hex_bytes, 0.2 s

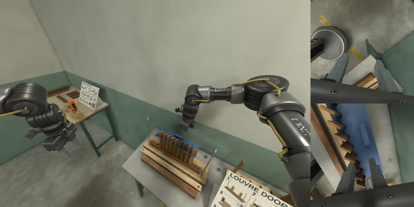R 190 532 449, 0 100 1, 63 -1 77, 28. L -392 451 282, 0 100 0, -2 0 100, 52. Base. Camera 834, 0 56 83, 100 0 0

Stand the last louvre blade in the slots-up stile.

56B9108137FF7FCA9FBED800800800800800800871800800800
